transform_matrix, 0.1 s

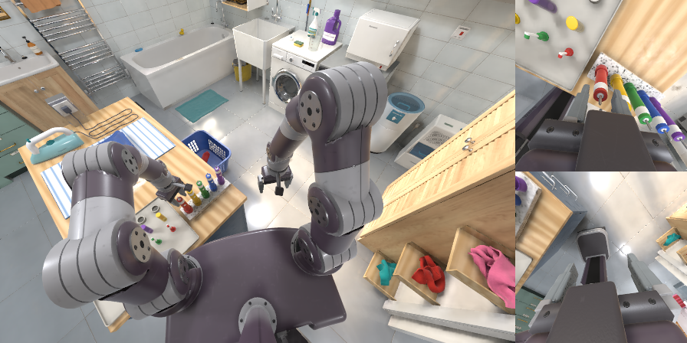R 319 -145 271, 0 0 -100, 0 -100 0, 94. L 397 258 167, -1 0 -100, 85 -53 -1, 42. Base. Camera 11 -14 890, 53 -11 -84, -21 -98 0
right matrix: 1.000 0.000 -0.003 0.319 0.000 -1.000 -0.001 -0.145 -0.003 0.001 -1.000 0.271; gripper: 0.094
left matrix: 0.525 0.851 -0.011 0.397 0.851 -0.525 0.000 0.258 -0.006 -0.010 -1.000 0.167; gripper: 0.042
base: 0.000 0.000 0.000

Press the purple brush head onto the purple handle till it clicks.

right matrix: 1.000 0.000 -0.001 0.319 0.000 -1.000 0.000 -0.145 -0.001 0.000 -1.000 0.271
left matrix: 0.525 0.851 -0.010 0.395 0.851 -0.525 0.002 0.258 -0.003 -0.009 -1.000 0.176
